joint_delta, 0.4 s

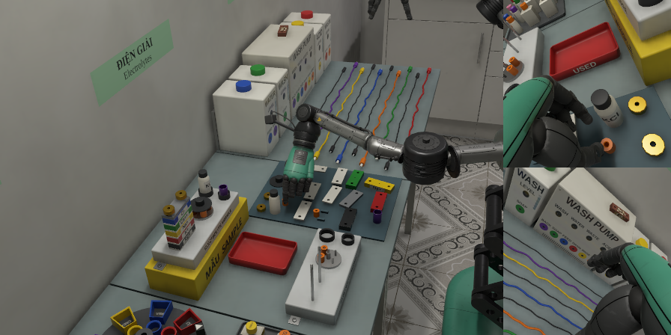R joints 130 62 -75 96 -93 98 -147, 518 -298 339, 0 0 -100, 100 0 0, 96, tips 15 -12 123, 21 106 124, 4 106 125, -13 107 122, -28 104 102. L joints 99 28 -85 57 49 -105 126, 681 313 50, 21 3 -98, 15 -99 0, 14, tips 15 -27 124, 15 -67 126, 7 -44 73, -10 -41 65, -21 -39 59. Torso joints 181. Base. Camera 292 1412 929, 34 -76 -56, -93 -35 -8

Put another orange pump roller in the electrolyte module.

R500500500500501500500500 L499435503407493496526499t500499500i500501500m500500500r500500501l500500500 B500500500
